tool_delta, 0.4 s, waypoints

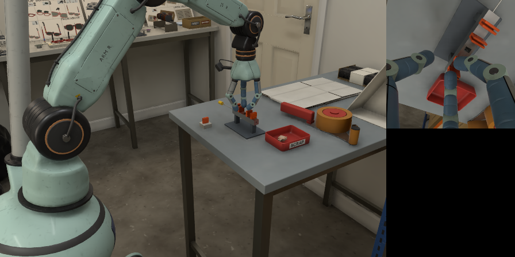R 148 421 1023, 1 100 -1, 88 0 48, 24, tips 0 -32 147, 12 6 147, -12 7 147. Camera 522, -2 44 90, 100 4 0

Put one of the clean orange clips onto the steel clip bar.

R597436512501501500501t500500500i500500500m500500500
